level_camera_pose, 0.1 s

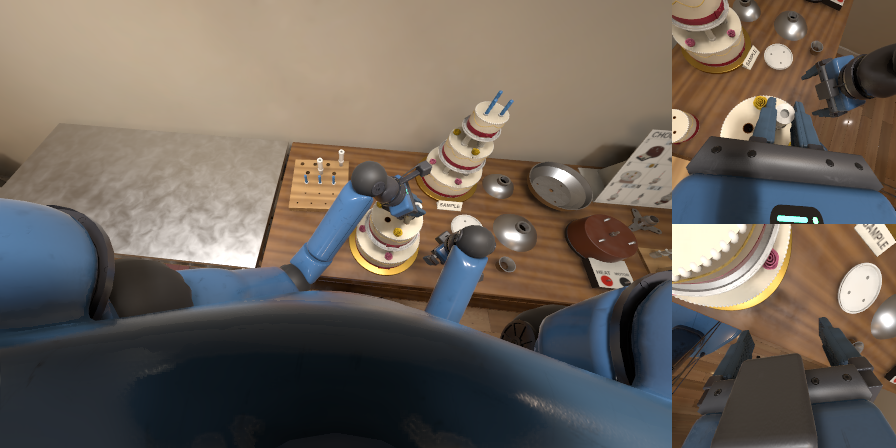R 335 688 230, 11 97 23, 79 -22 57, 94. L 226 543 306, 70 71 9, 13 0 -99, 24. Base. Camera 854, 0 90 43, 100 0 0
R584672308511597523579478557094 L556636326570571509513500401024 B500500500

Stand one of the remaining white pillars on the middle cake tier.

L556640326570571509513500401018
